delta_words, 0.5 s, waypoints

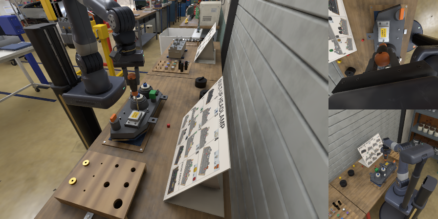R -139 302 565, 1 100 0, -100 1 -2, 32. Base. Camera 1417, -2 63 78, 100 3 0

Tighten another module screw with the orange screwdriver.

R left 5 down 4 away 2 cw 32 close 32 B500500500
